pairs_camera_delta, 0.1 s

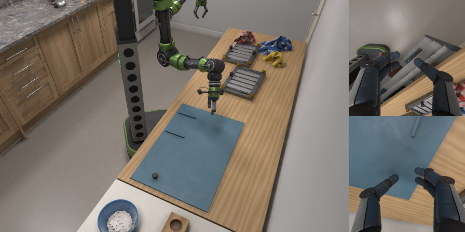R 201 -37 1395, 0 72 70, 0 -70 72, 33, tips 0 -26 145, 12 24 146, -12 24 146. L 216 -833 2176, 0 73 69, 98 -15 15, 30, tips 0 24 145, 12 -23 146, -12 -23 147. Base. Camera 1904, 0 -72 -69

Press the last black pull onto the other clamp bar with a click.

R: position x=-33 y=+54 z=-56 rotation rx=-0.5 ry=+2.5 rz=+2.4 grip=+1 thumb thumb_x=+0 thumb_y=+0 thumb_z=+0 index index_x=+0 index_y=-1 index_z=+0 middle middle_x=+0 middle_y=+0 middle_z=+0 | L: position x=+0 y=+0 z=+0 grip=+1 thumb thumb_x=+0 thumb_y=-1 thumb_z=+0 index index_x=+0 index_y=+0 index_z=+0 middle middle_x=+0 middle_y=+0 middle_z=+0 | base forward=+0 left=+0 turn_left=+0.0
